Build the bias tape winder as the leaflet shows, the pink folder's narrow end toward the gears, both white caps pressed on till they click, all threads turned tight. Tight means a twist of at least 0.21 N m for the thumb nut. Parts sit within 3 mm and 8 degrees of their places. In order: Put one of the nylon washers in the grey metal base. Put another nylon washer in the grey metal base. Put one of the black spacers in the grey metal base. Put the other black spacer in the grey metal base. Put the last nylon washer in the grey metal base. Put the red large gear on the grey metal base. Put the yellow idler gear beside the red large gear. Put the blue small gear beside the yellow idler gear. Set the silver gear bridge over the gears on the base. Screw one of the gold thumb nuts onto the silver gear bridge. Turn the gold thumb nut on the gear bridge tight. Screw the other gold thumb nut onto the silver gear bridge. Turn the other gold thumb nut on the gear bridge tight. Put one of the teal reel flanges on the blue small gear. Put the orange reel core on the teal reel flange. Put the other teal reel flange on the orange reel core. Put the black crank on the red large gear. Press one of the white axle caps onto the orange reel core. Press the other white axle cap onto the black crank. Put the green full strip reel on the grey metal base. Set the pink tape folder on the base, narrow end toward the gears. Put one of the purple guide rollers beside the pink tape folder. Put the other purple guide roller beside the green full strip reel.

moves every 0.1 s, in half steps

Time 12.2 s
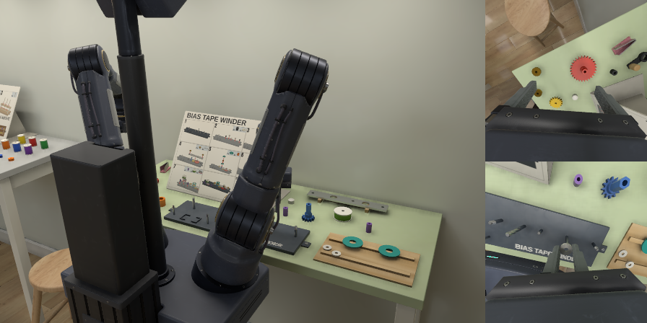C522 R516647520500600500599500485022e526539460 L390631609500600500586500552110e393541537

hold
hold
R502510499
R504518498
R504518498
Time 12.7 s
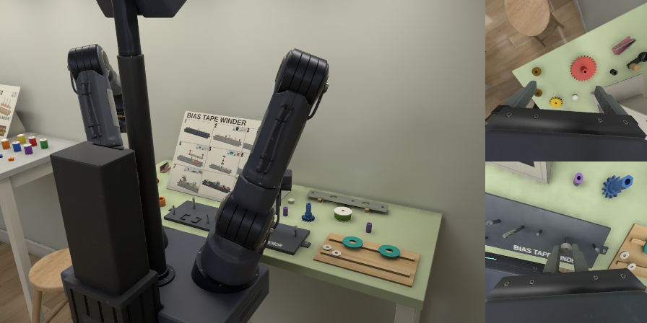C522 R516649520500600500599500485022e527539462 L390631609500600500586500552110e393541537

R502516499
R501520497
R501526497
R501536497
R499544498
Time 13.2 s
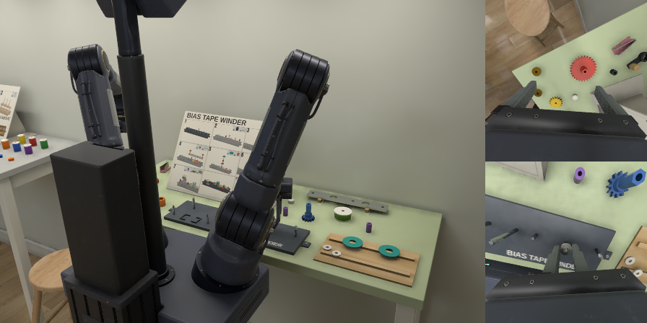C522 R516656520500600500599500485022e529540468 L390631609500600500586500552110e393541537

R499538498
R499528498
R501514497
R501504497
hold
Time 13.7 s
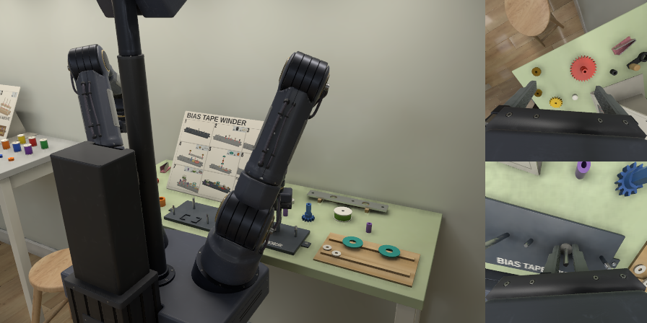C522 R516663520500600500599500485022e530542474 L390631609500600500586500552110e393541537

hold
R499498498500500500511
hold
hold
hold
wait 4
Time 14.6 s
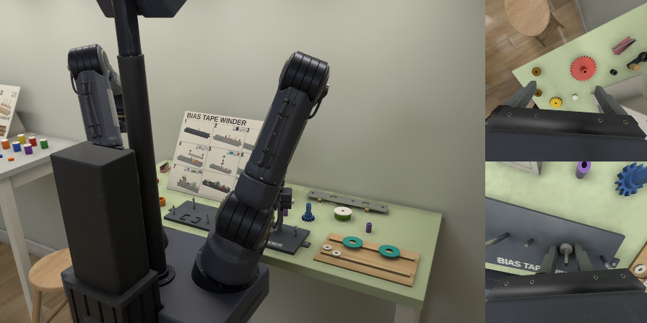C522 R516663520500600500599500485033e530542474 L390631609500600500586500552110e393541537

R501480497
R501456497
R501434497
R508428493500500500507
R532442480
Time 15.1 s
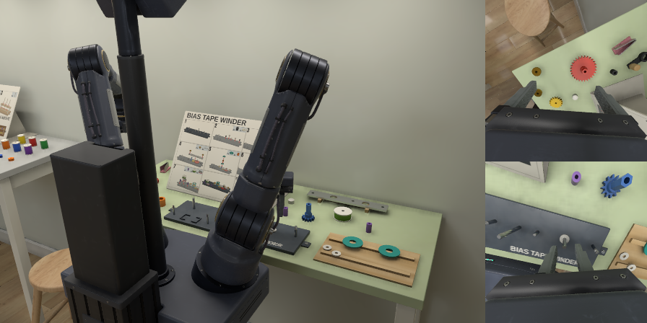C522 R517650520500600500599500485033e527539462 L390631609500600500586500552110e393541537

R559468463
R579492452
R586508445
R586514445
R586516445
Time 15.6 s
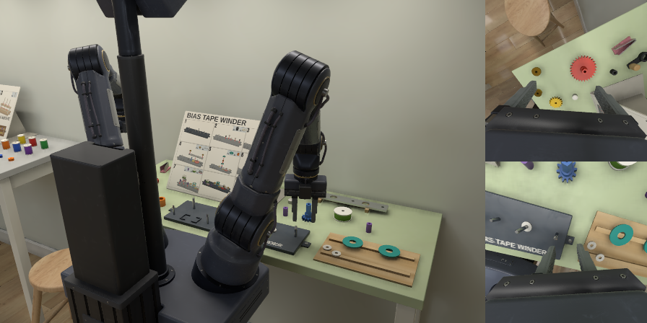C522 R540648506500600500599500485040e525539449 L390631609500600500586500552110e393541537

R576520451
R565522460
R544528471
R524530482
R510520492
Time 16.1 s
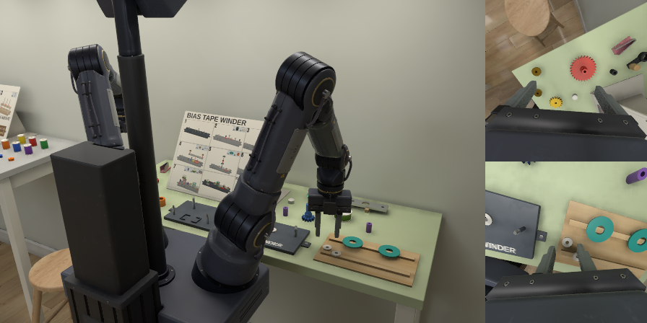C522 R553655498500600500599500485040e527539450 L390631609500600500586500552110e393541537

R503506496
hold
hold
R499518498
R499538498
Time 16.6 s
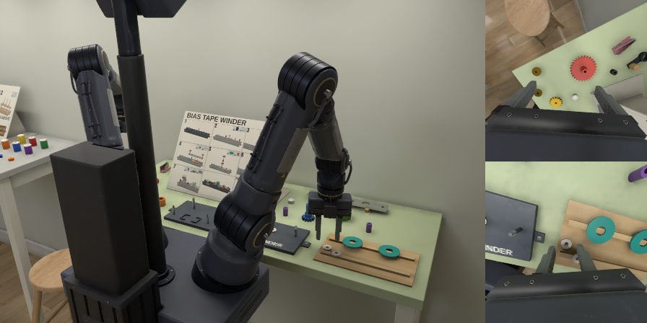C522 R553658498500600500599500485040e528540452 L390631609500600500586500552110e393541537

R501542497
R501534497
R499518498
hold
hold
R501498497500500500478
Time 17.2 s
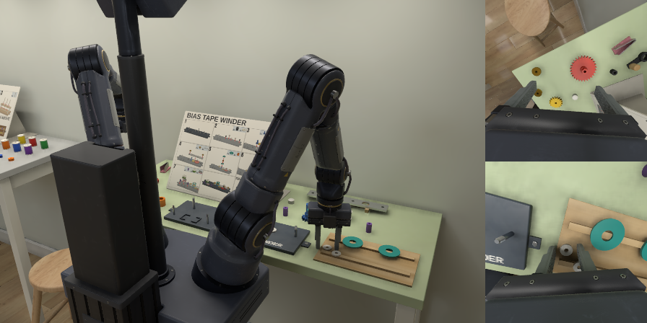C522 R553665498500600500599500485040e533541458 L390631609500600500586500552110e393541537

hold
hold
hold
hold
hold
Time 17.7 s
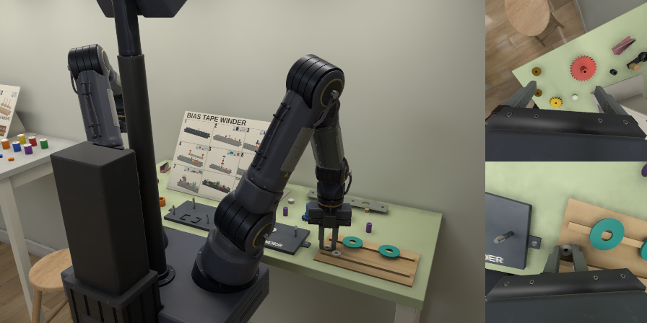C522 R553665498500600500599500485022e533542458 L390631609500600500586500552110e393541537

hold
hold
R497478499500500500495
R494456501
R478442510500498500500
R458440523500496500500
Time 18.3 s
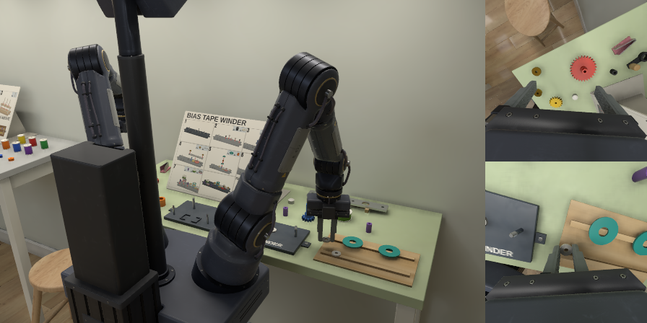C522 R551656499500600500599500486022e528539452 L390631609500600500586500552110e393541537

R436452538500494500500
R419466547501492502500
R412478551501492502500
R408482553501492502500
R409484550501490502500
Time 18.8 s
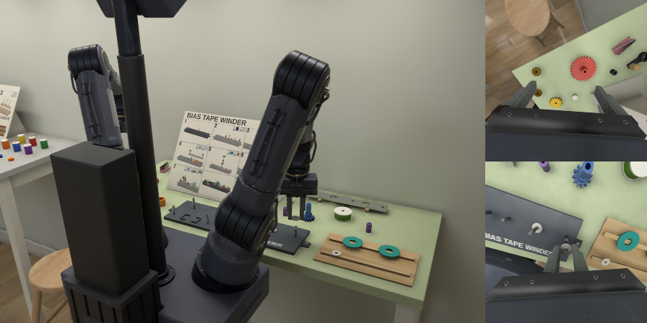C522 R530647512501600500600499492022e525539452 L390631609500600500586500552110e393541537

R409486550501490502500
R410490552501492502500
R412494551500492500500
R429510541500494500500
R446526530501494502500
